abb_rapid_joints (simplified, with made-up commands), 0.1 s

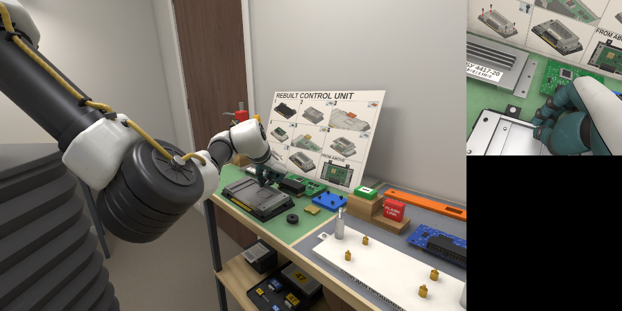R joints -7 43 96 24 -53 65, 442 -475 38, 21 29 -93, 69 -72 -7, 0, tips 15 40 124, 24 51 125, 6 54 125, -10 43 56, -22 41 51. Torso joints 442. Base. Camera -199 -581 356, 90 28 -32, 26 -96 -9
MoveAbsJ [-7.1,42.7,96.4,24.3,-53.0,64.6], v10, fine, tool0;
g_MoveTo 0.0;
Set_thumb [14.8,40.1,123.8];
Set_index [24.0,50.9,125.4];
Set_middle [6.4,53.7,124.7];
Set_ring [-10.0,42.8,55.9];
Set_little [-21.8,41.5,50.8];
Set_torso [441.8];
Set_base [0.0,0.0,0.0];

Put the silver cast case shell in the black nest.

MoveAbsJ [-6.7,41.8,95.6,24.0,-52.9,63.9], v40, fine, tool0;
Set_thumb [26.1,88.7,86.9];
Set_index [16.3,24.2,109.5];
Set_middle [4.0,30.5,109.5];
Set_ring [-10.2,43.1,55.8];
Set_little [-21.4,41.4,50.8];
Set_base [0.0,0.1,0.0];
